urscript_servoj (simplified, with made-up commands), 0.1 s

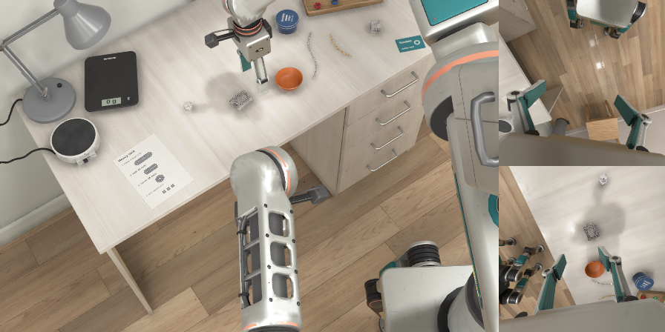R joints -21 115 11 97 129 -72 6, 518 -577 132, -2 0 -100, 45 -89 -1, 75. L joints 122 3 -88 92 -111 112 -127, 492 -57 301, 0 0 -100, 0 100 0, 144. Torso joints 170. Camera 469 386 1372, 5 -50 -87, -100 2 -6
right: servoj([-0.3713, 2.0121, 0.1852, 1.6970, 2.2599, -1.2583, 0.0989])
right: rq_move(122)
left: servoj([2.1214, 0.0570, -1.5408, 1.6028, -1.9322, 1.9606, -2.2246])
left: rq_move(0)
set_torso([0.170])

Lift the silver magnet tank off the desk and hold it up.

right: servoj([-0.6405, 2.0508, 0.3548, 1.5276, 2.2601, -1.1667, -0.1860])
left: servoj([2.1211, 0.0571, -1.5407, 1.6018, -1.9309, 1.9614, -2.2261])
